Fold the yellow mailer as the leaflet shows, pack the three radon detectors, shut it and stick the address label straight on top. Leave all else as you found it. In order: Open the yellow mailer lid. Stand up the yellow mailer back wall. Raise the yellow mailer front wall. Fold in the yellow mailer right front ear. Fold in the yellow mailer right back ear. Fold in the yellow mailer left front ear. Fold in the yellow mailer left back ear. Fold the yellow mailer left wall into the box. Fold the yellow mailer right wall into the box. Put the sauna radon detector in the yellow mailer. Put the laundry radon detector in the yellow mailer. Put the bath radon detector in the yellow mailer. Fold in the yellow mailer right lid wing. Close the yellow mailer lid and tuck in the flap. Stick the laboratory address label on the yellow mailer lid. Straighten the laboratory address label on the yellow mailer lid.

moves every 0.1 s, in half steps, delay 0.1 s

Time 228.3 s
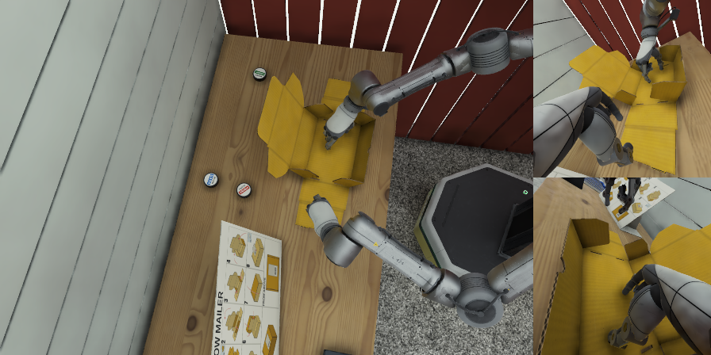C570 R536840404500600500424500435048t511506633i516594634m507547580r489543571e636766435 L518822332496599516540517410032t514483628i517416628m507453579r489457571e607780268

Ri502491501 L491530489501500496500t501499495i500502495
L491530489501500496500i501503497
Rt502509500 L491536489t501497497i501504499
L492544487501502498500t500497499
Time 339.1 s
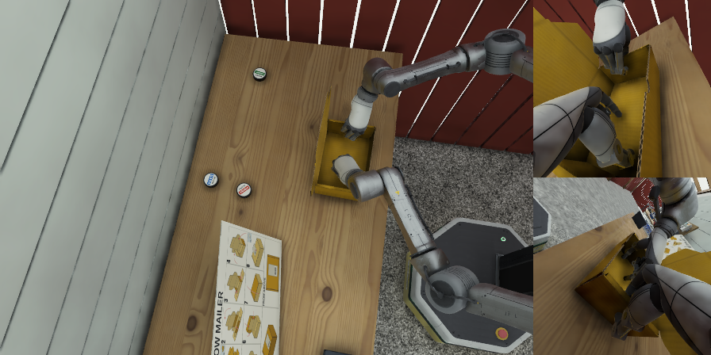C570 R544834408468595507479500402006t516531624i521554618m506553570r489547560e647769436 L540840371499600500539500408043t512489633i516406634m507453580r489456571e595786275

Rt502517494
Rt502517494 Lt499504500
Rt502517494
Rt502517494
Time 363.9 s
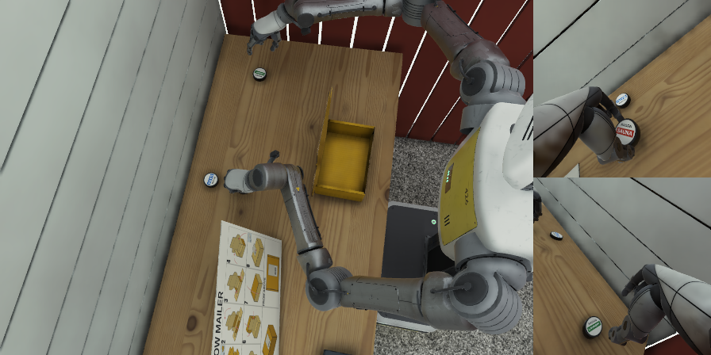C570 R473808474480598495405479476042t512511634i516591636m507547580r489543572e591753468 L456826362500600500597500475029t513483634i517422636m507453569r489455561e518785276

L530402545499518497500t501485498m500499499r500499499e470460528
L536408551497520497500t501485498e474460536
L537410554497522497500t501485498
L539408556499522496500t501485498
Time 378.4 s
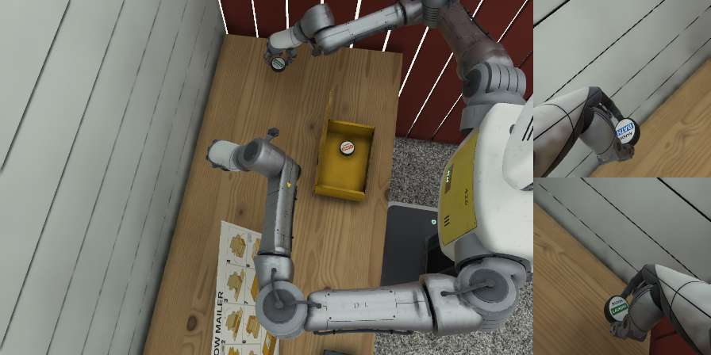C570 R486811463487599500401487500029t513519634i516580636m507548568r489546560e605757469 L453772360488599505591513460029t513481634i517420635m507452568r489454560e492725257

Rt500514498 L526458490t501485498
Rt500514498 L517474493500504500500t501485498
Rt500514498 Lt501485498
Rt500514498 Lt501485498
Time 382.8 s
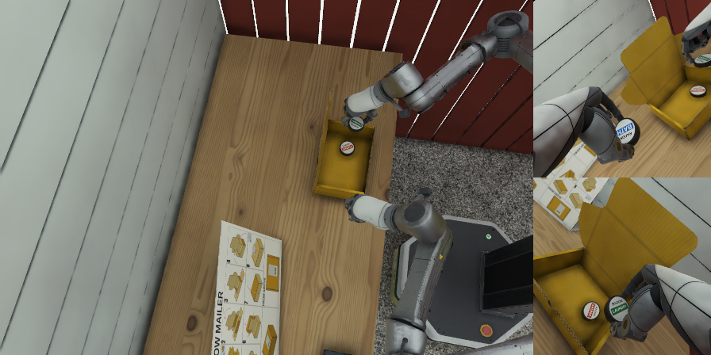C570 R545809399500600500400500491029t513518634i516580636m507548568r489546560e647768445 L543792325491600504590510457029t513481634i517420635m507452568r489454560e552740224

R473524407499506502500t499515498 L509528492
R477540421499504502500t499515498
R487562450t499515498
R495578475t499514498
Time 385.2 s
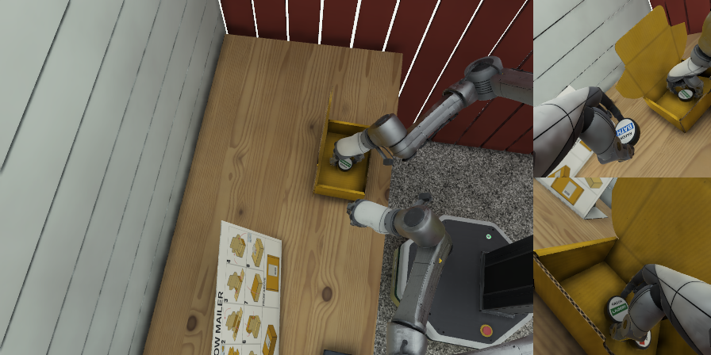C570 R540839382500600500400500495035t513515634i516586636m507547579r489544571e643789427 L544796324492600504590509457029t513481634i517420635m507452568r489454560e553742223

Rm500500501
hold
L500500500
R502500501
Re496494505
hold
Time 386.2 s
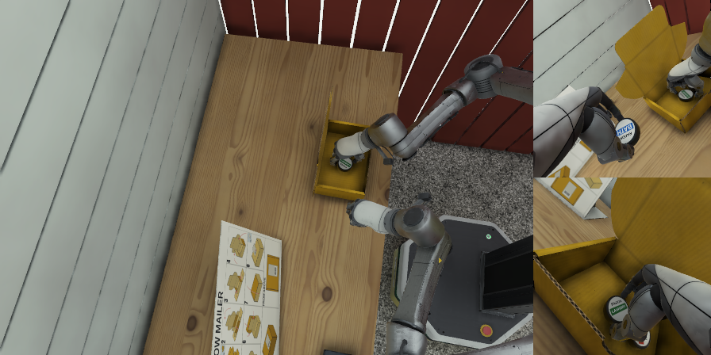C570 R540837382500600500400500495035t513515634i516586636m507547580r489544571e642788428 L544796324492600504590509457029t513481634i517420635m507452568r489454560e553742224

R500416500
R503404503
R512406516500498500500
R523418535 L501502504
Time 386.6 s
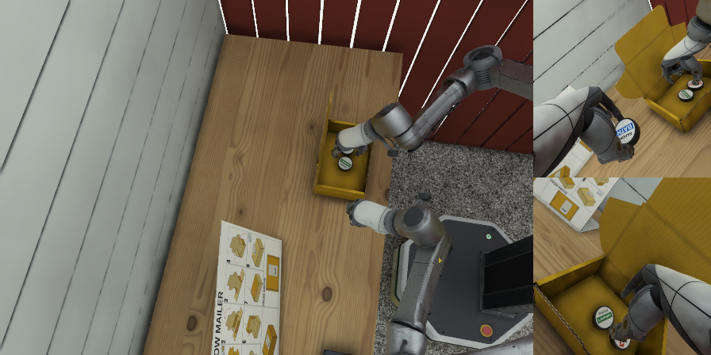C570 R541819384499600500400499495035t513515634i516586636m507547580r489544571e640780434 L544796324492600504590509457029t513481634i517420635m507452568r489454560e553742224

R535444560499496502500 L498508527501500498500
R545470577499496504500t500499500i500501500e570444558 L496518551499502497500
R550486587498494506500 L493526575497502497500
R551492590498494506500 L490530589497502497500e492514590
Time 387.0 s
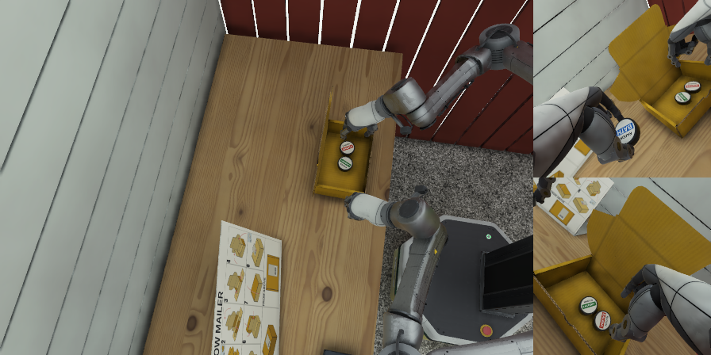C570 R549810398496600500400496492036t513515634i516586636m507547580r489544571e652769445 L542799333494600502590507456029t513481634i517420635m507452568r489454560e551745233

R552494588499496504500 L488532595499500496500e495514593
R550492585501496504500i500501500 L487532594499500496500e501514595
R548492580501496504500 L487532594499502496500e507516590
R544492573501496504500 L487534592499502497500e513516590
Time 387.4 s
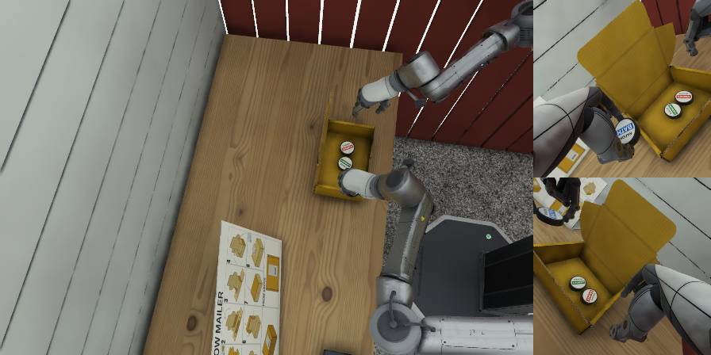C570 R559809416493600499401493488036t513514634i516587636m507547580r489544571e669756453 L539806353498600501589502455029t513481634i517420635m507452568r489454560e551747253

R534496557499496504500 L490544585501502498500e517522583
R523496541 L492556571501502498500
R513498519 L495572542
L496580518
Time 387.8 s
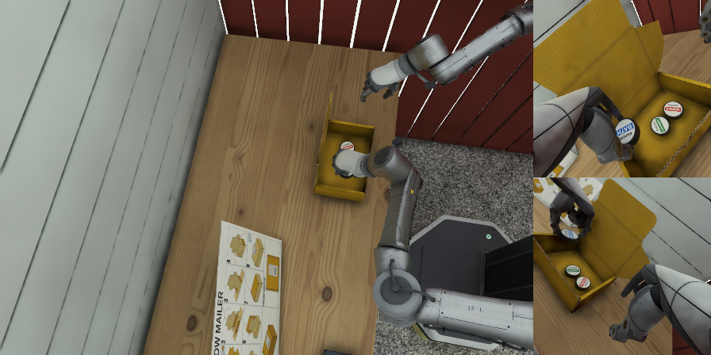C570 R564808426491600498401491487037t513514634i516587636m507547580r489544571e677747455 L537818368500600499589499454029t513481634i517420635m507452568r489454560e556753268

L499584502e524546512
L501580496e522542509
L503566497e519536506
L503550497
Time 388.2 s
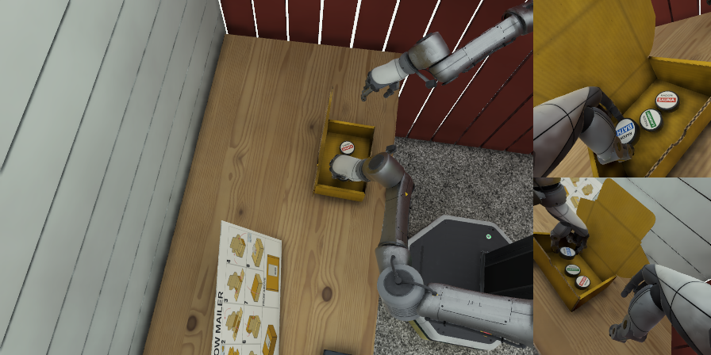C570 R564808426491600498401491487037t513514634i516587636m507547580r489544571e677747455 L537835369500600500589500454029t513481634i517420635m507452568r489454560e560762270

L501536496
L501528496t502489499i501511498
Lt500496500i500504500
L503504499500500500500t500501500i500499500
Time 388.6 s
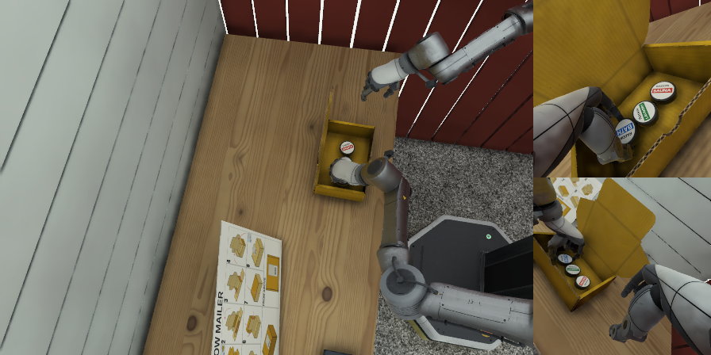C570 R564808426491600498401491487037t513514634i516587636m507547580r489544571e677747455 L537840369500600500589500454030t513482634i517420635m507452568r489454560e562765271

L501500498
Li500499500
Lt500501500
Lt499503500i500497500
hold
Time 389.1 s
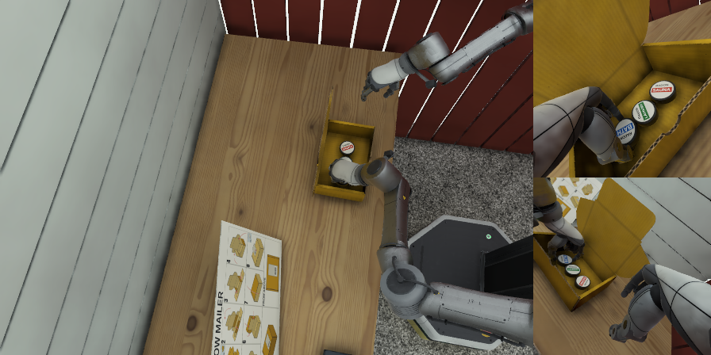C570 R564808426491600498401491487037t513514634i516587636m507547580r489544571e677747455 L537840369500600500589500454033t513484634i517418636m507452568r489454560e562765271

Lt500501500i500497500m500501502r500501502
Lt500499500m500501506r500501506
Lm500502508r500501506
Lm500501508r500501506
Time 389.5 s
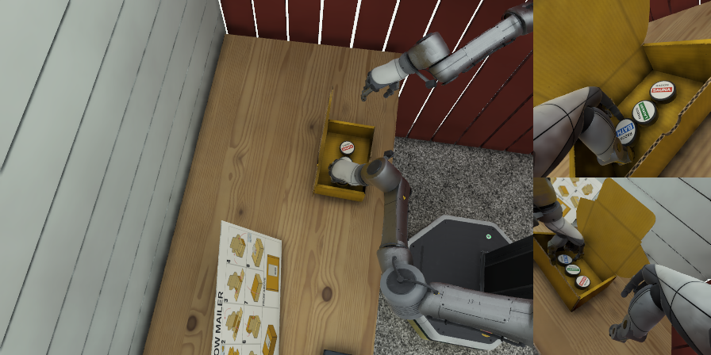C570 R564808426491600498401491487037t513514634i516587636m507547580r489544571e677747455 L537840369500600500589500454035t513485634i517415636m507453572r489455564e562765271

Lm500500506r500501505
Lr500501504
Lr500501503
R499500502500502500500 Lt500502500i500497500m500500501
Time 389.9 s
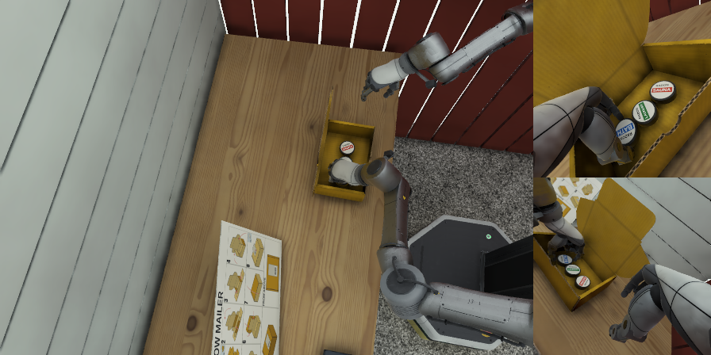C570 R564808426491600498401491487037t513514634i516587636m507547580r489544571e677747455 L537840369500600500589500454034t513485634i517415636m507453579r489456570e562765271

R484506512494510494500 L504500501500502500500
R464512522487520487500 L505500504500504500500
R449514528485526482500 L505500504502506501500t500502500i500498500
R439516527483526482500 L505500504502506501500
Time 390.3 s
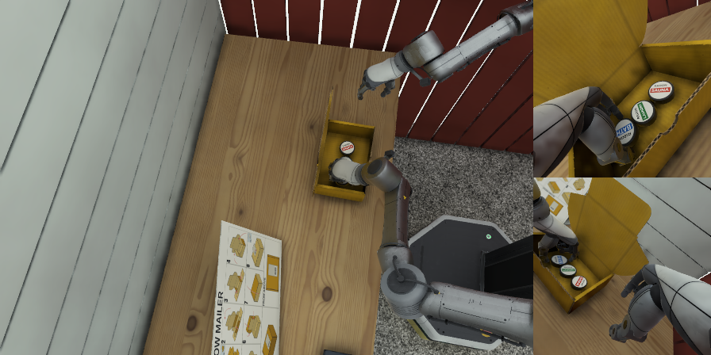C570 R559810429497600493400497496037t513514634i516587636m507547580r489544571e669750455 L538840370500600500588500453037t513486634i517412636m507453580r489457571e562765271

R424514522485520481500 L507500504502506501500t500504500i500496500
R408512517488512479500 L508498507499506502500t500502500i500498500
R397510513492508480500 L507500504499506502500t500504500i500496500
R396510511493506481500 L505500504500506500500
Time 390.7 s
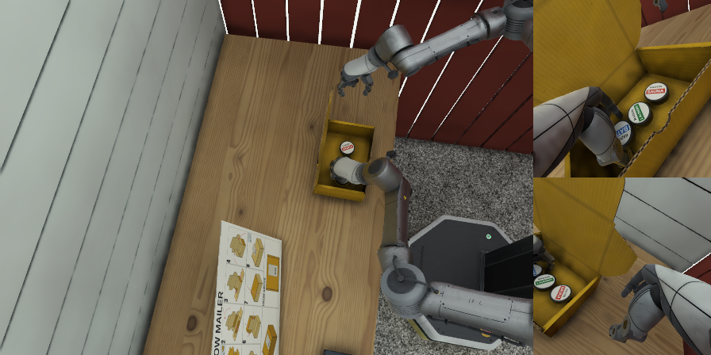C570 R543813433511598481401512509037t513514634i516587636m507547580r489544571e647755451 L539840371499600500586501449042t512489634i516409636m507453580r489457571e562765272

R397510507493504481500 L504504501
R399508506493504481500 L503508499
R411506490495504484500 L503512497
R429500473495502488500 L503516497
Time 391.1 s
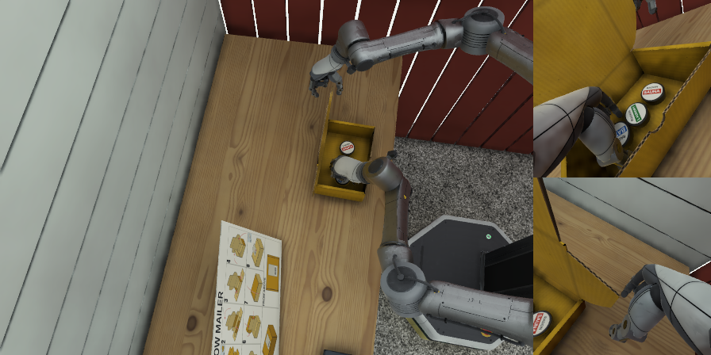C570 R522815435524594474404527510037t513514634i516587636m507547580r489544571e619755439 L539840372499600500585501447046t512492634i516406636m507453580r489457571e563765272

R463496457498502493500 L503520497i500501500
R492492453 L503524497t500498500i500503500m500500499r500500499
R504494468502500501500 Lm500500497r500499497
Lt500497500
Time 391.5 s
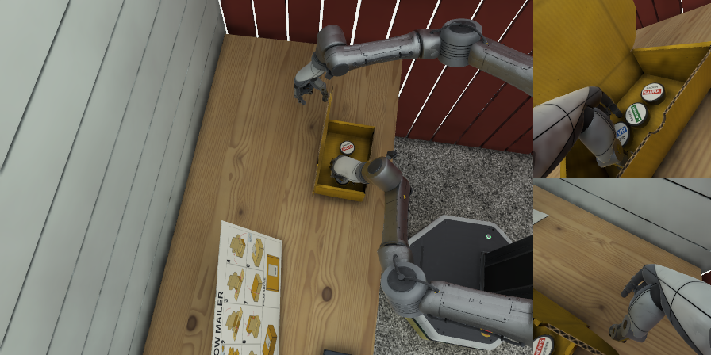C570 R515814426528592472406532511037t513514634i516587636m507547580r489544571e613756435 L539840372499600500585501447046t512493634i516407635m507453579r489457571e563765272

Li500502500
hold
Lt500498500i500501500
hold
Lm500500501r500501501
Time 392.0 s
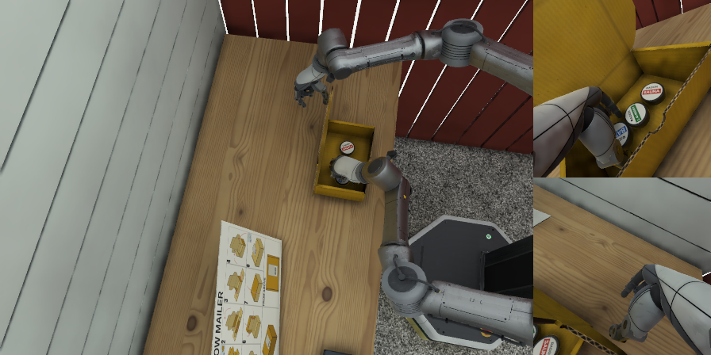C570 R515814426528592473406532510037t513514634i516587636m507547580r489544571e613756435 L539840372499600500584501446047t512493633i516407635m507453578r489456569e563766272

Lt500498501i500501501
R499500502
hold
Lm500500501r500500501
Lt500497500i500502500
R509500497499500502500 Lt500496500m500500499r500499499
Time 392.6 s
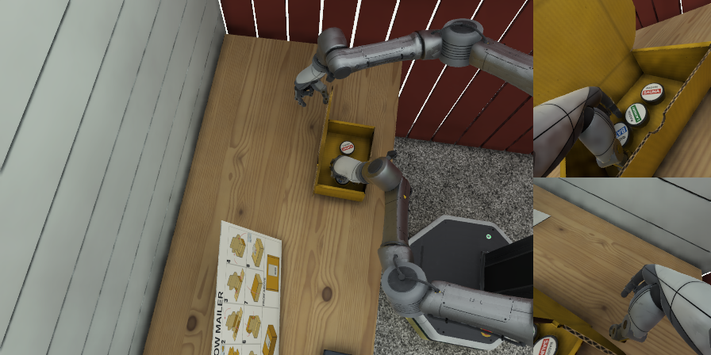C570 R515814426528592472406532511037t513514634i516587636m507547580r489544571e613756435 L539840372499600500584501446046t512493634i516407636m507453579r489457570e563765272

R529500495498500506500
R544500495496500513500 Lm500500498r500500498
R547498492493502521500 Lt500497500
R542498488491502527500 Li500501500
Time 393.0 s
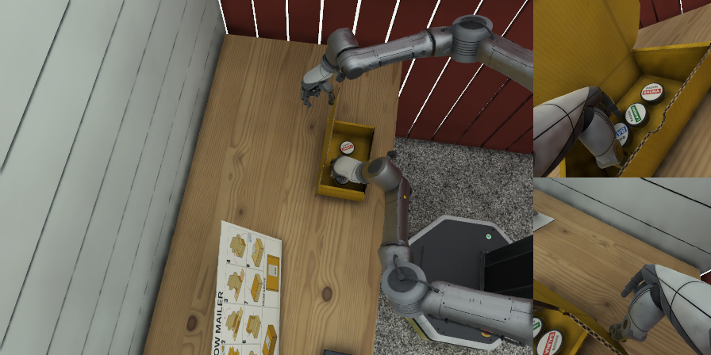C570 R522814425519594470403523510035t513516634i516587636m507547580r489544571e625758441 L539840372499600500584501446046t512493633i516407635m507453577r489456568e563766272

R537496484490502532500t500498500 Lm500500501r500500501
R534498479484502531500t499496500 Lt500498501
R533500471477502526500
R526500464473502519500t499495500 Lr500500501
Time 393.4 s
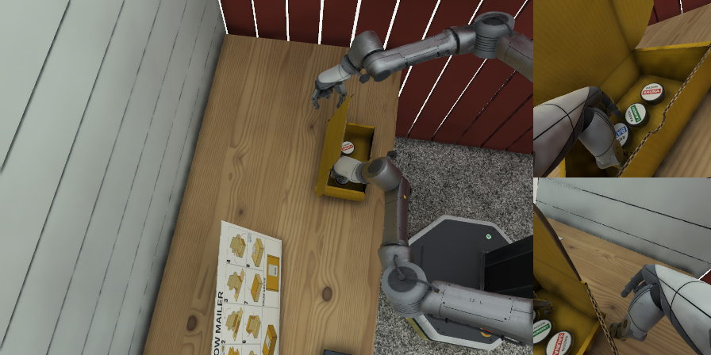C570 R528813420499592461401504510034t513517634i516587636m507547580r489544571e642764446 L539840372499600500584501446046t511493633i516407635m507453578r489456569e563765272

R515500459471502512500t499494500e532518500 Lm500500501
R502500454475500505500 Li501500500
R491498455485500501500t499495500
R494496473
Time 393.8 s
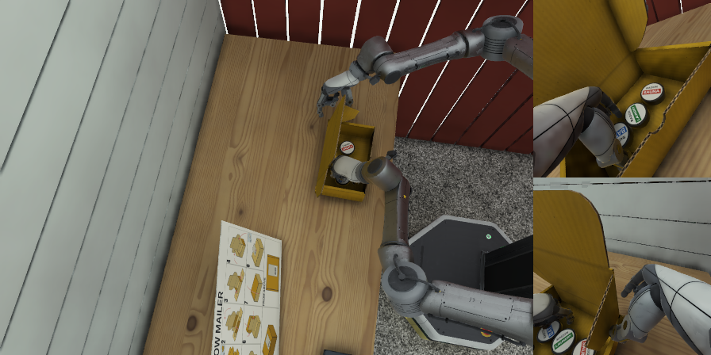C570 R529812411494584447401500510039t512512634i516587636m507547580r489544571e645767445 L539840372500600500584500446046t511493634i516407635m507453578r489456570e563765272

R504496508502500501500
R504498533509500499500 Lr500500501
R495498542518500497500t500500499
R485498539522500497500t500501500
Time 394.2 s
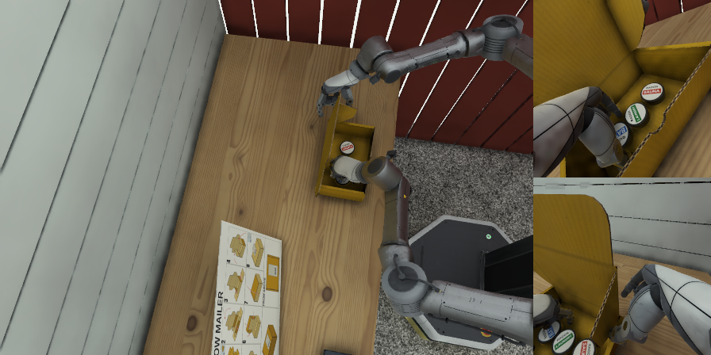C570 R529812416495587451401500510040t512511634i516587636m507547580r489544571e645765446 L539840372500600500585500447046t512493634i516407635m507453579r489456570e563765272

R483498534525502495500t500502500
R488500525520502496500t500503500
R494500513
hold
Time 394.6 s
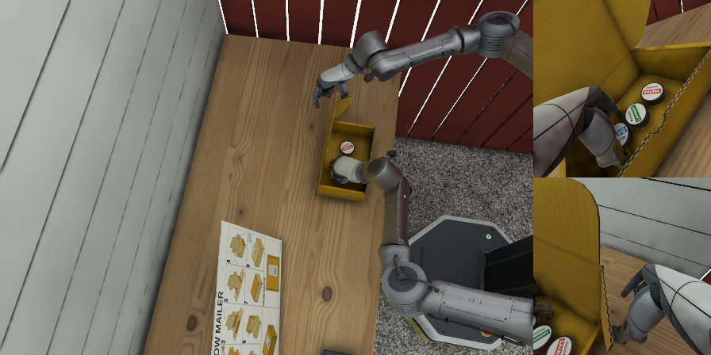C570 R527812422497593463401501511038t512513634i516587636m507547580r489544571e642763446 L539840372500600500585500447046t512493634i516407635m507453579r489456570e563765272

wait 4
R499502497
hold
hold
hold
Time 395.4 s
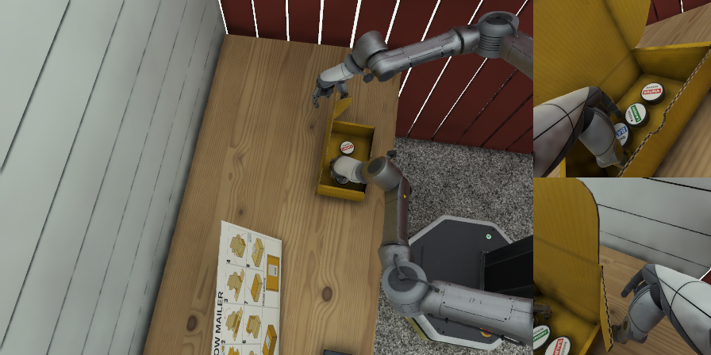C570 R527812422497593463401501511037t513514634i516587636m507547580r489544571e641763446 L539840372500600500585500447046t512493634i516407635m507453579r489456570e563765272

R532502512493494502500 L506490496503500505500m500500501e494494492
R566504523487490502500 L508454496506500508500i500502500m500500502r500500501e483478482
R593502530488490505500 L509422497513502517500t500499500i500503500e478476470
R607498522495488509500 L515410492517506524500t500498500i500504501m500500499r500500499
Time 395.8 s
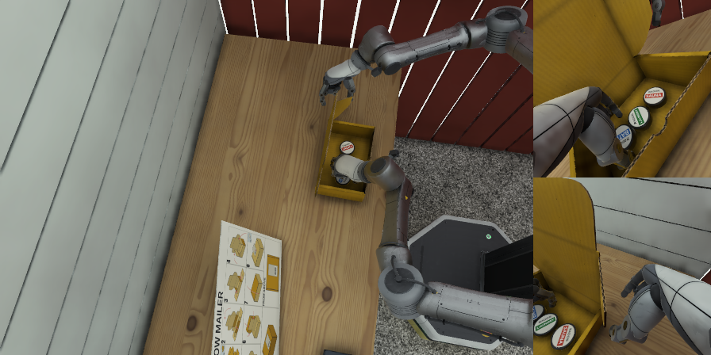C570 R537812426497590457400499506037t513514634i516587636m507547580r489544571e652760450 L540832372494600504584507446044t512491634i516408635m507453580r489456571e560762269

R610500510506490513500 L514412481521506528500t500499500i500502501m500499500r500501500
R609502495518490516500t500499501i500499500 L509422471520504521500t501497500i500501500r500500501
R594506467524490516500t500501500i500497499m500500498r500500498 L496448442511496504500m500500501r500500501e483486434
R575508438526490517500t500499500i500500499m500500501r500499500 L482472412502486486500i500501500e481476421
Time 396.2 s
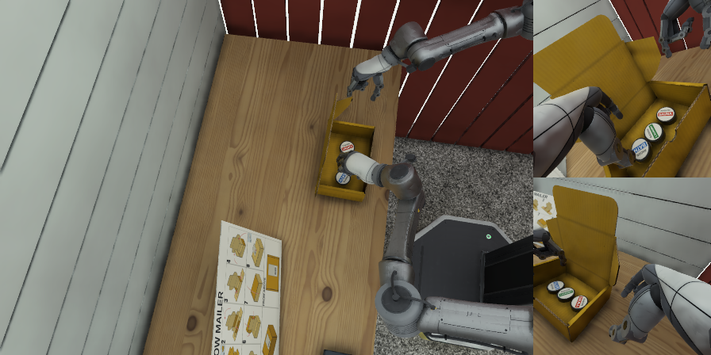C570 R558812426490594467401488498037t512513634i516586635m507547579r489544571e675754453 L541816366481597516581525447040t512488634i516411635m507453580r489457572e557760257

R539512412524492516500i500502500m500500501r500500501 L472484397499482477500t499500500i500503500r500500499e484472413
R506512395524494516500i500504500 L469488393496482473500t499500500i500504500m500500498r500500498e487470410
R477512394522494516500 L469490393497482472500t500499500i500501500m499500500r501500500e491468411
R453510403520492515500t500499500i500502500 L465490399495480471500t500499500i500502500m499500500r500500501e493464416
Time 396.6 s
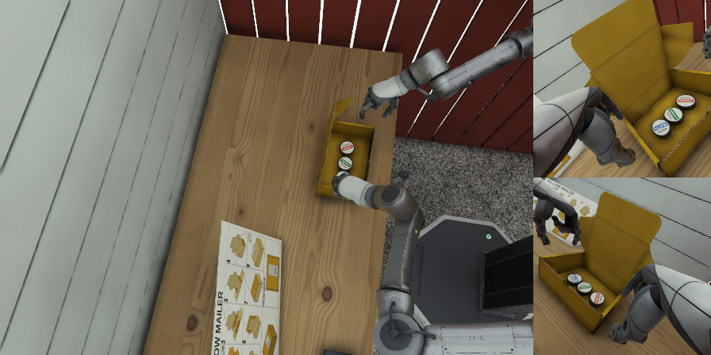C570 R561815407480596483403478490039t512513634i516589635m507547580r489544572e680772444 L535813345497599514590509458038t512488634i516414635m507453579r489457570e554754238

R437512415519492512500 L447494424495482469500t500499500m500500499r500500499e492460445
R428518429516492509500t500498500i500502500 L424500457496486467500i500499500m501500500r499500500e488454479
R440542451513496494500t500498500 L408506493496492467500t500499500
R458566474511502478500t500498500i500502500 L399508520497494472500m500500501r500500501
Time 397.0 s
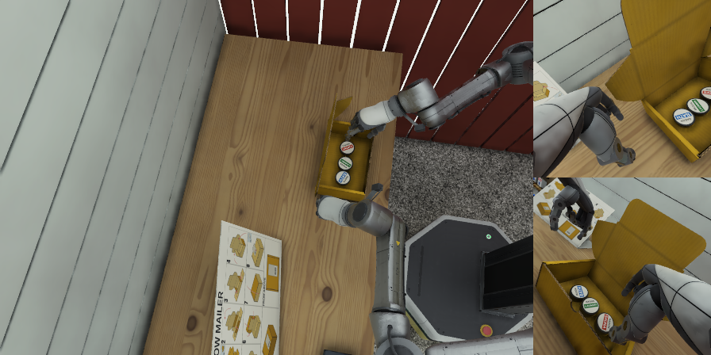C570 R547820393477597493404476483042t512511634i516591635m507547580r489544572e664786434 L522814335518598512593486467038t512487634i516413635m507453580r489457571e552746233

R475578492510506470500t500497500i500502500 L397510534498496472500t500499500
R484578499508508469500 L397510539498494474500
R492566499505506478500i500502500 L412508545499494477500
R496552499502502488500 L436504555500496481500
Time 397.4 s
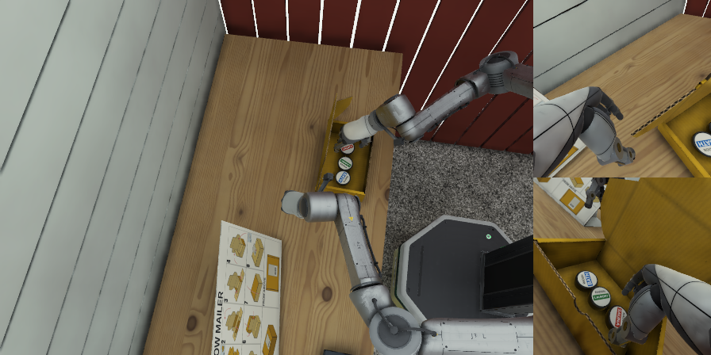C570 R543835392497600500401497486045t512509634i516593635m507547580r489544572e652789430 L502816343538592512590467471037t512486634i516413635m507453580r489457571e550742253

R503536499 L480496557499498489500
R503524499 L516492549
R503520499 L521494528
R503524499
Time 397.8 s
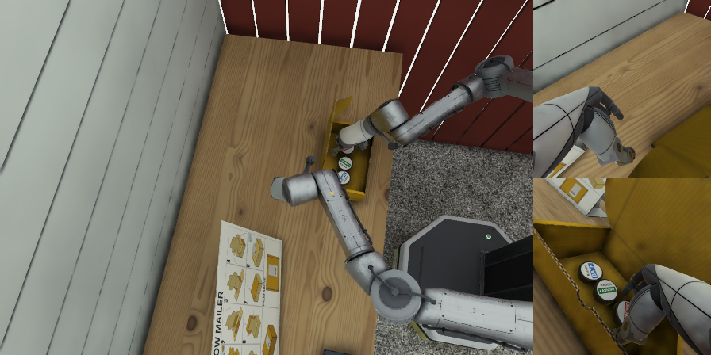C570 R543840392499600500401499486047t512508634i516594635m507547580r489544572e651790428 L501814352542590512588462471037t513486634i516413635m507453580r489457571e552742266

R503526499
hold
hold
Ri500501501
Rt500503501
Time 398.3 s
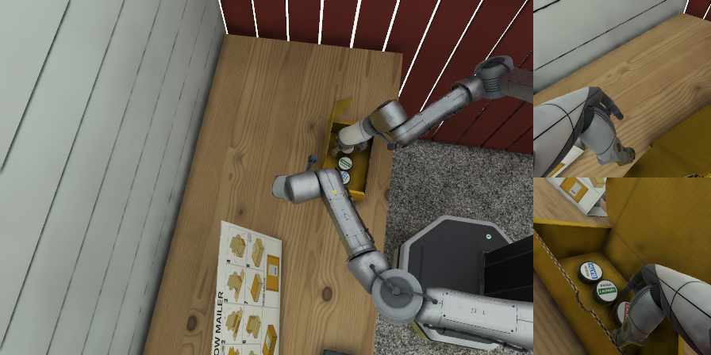C570 R543840392499600500401499486048t511506633i516593635m507547580r489544572e650790428 L501814352542590512588463471037t513486634i516413635m507453580r489457571e552742266

hold
R506526500500502500500i500502500
Rt500504501
Rt500502501i500501500 L499500502
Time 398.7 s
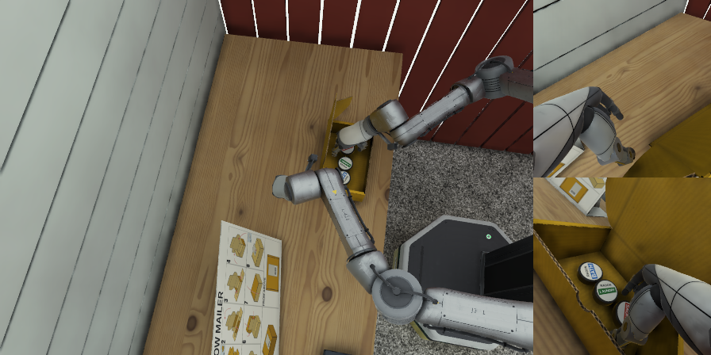C570 R543840392499600500401499487047t511506634i516593636m507547580r489544572e650790428 L501814352542590512588463471037t513486634i516413635m507453580r489457571e552742266

Rt500503500i500498500m500500498r500500498
Rm500500497r500500497
Rt500503500m500500497r500500497 L500502500
Rt500504500m500500498r500500498 L509502497503500503500e494492479
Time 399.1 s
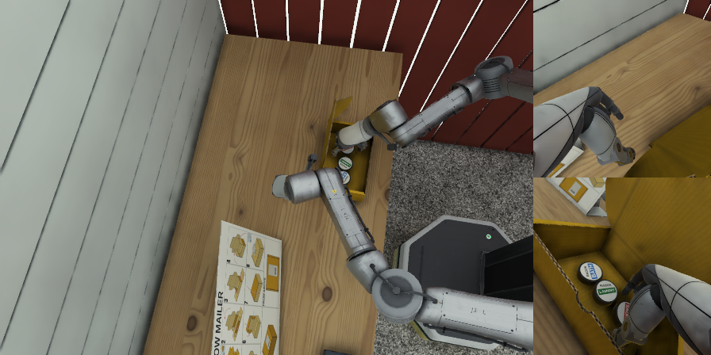C570 R543840392499600500401499487048t511506634i516592635m507547578r489544569e650790428 L501814353542590512588463471037t513486634i516413635m507453580r489457571e552742267

Ri500499500 L528502490506500508500e492500447
L541500484510500516500e492510422
L544500487516498522500e498522415
Rt500503501i500500501m500500501r500500501 L542500494521498526500e504532422
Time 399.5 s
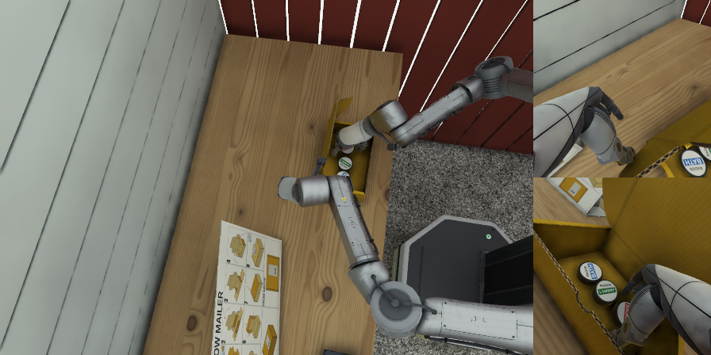C570 R543840392499600500401499487048t511506633i516593635m507547577r489544568e650790428 L506814351534593516591472470035t513484634i516413635m507453580r489457571e550743253

L538500500525498527500e512544430
L538502506528498524500
Rt500504500m500500501 L541504511531498516500t500504500
Rt500505500i500499500m500500499 L539506521531498508500
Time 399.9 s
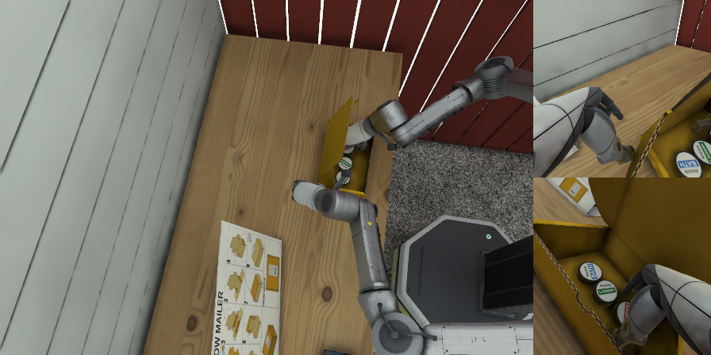C570 R543840392499600500401499486047t511506634i516592636m507547578r489544569e650790428 L513814351517593533595494469034t513484634i516413635m507453580r489457571e554754241

Rr500500499 L532504531532500500500t499505500
L523502541525500495500
Rm500500499 L513498544516500495500t499505500
L506498527
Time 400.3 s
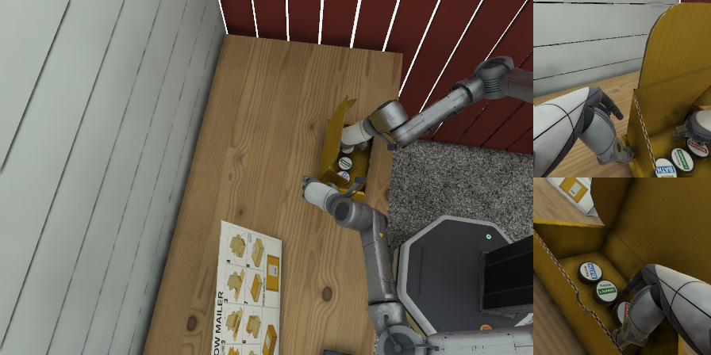C570 R543840392499600500401499486048t511506633i516592636m507547577r489544568e650790428 L519814358517585550595500468037t512487634i516413635m507453580r489457571e558764241

Rt500504501i500499500 L500498494500500500500
Rm500500501 L490498467491498503500e490478480
L478498464484498505500t500499500e481460488
Rr500500501 L469496471479500506500e479454502
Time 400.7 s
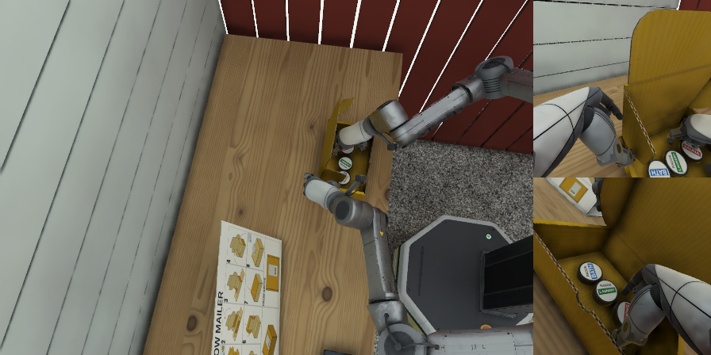C570 R543840392499600500401499486047t511506634i516592635m507547577r489544568e650790428 L518813356516586548595500469040t512489634i516413635m507453580r489457571e556760238

Rt500505500 L468496475475500505500
Ri500498500m500500499r500500499 L476498482480500504500t500498500
hold
Ri500498500 L498500499497500501500
